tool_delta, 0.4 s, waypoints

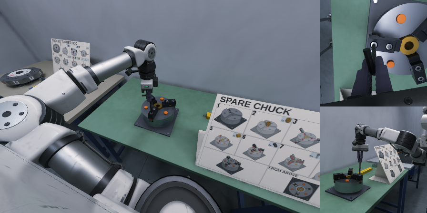R -56 349 422, 0 100 0, 0 0 100, 8. Base. Camera 613, 0 70 72, 100 0 0

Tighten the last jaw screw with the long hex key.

R498496500500500389492
